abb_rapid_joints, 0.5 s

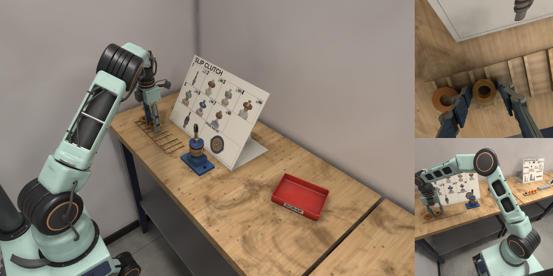R joints -14 45 41 81 -31 65 -121, 472 366 32, 0 0 -100, 2 -100 0, 52. Torso joints 278. Base. Camera 63 -564 722, 47 63 -61, 80 -60 0
MoveAbsJ [-14.5,44.8,40.7,80.8,-30.5,65.4,-121.4], vmax, fine, tool0;
g_MoveTo 51.8;
Set_torso [277.6];
Set_base [0.0,0.0,0.0];

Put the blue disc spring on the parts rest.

MoveAbsJ [-14.2,43.7,41.3,79.7,-29.8,67.4,-122.0], vmax, fine, tool0;
Set_base [-0.1,-0.1,0.0];
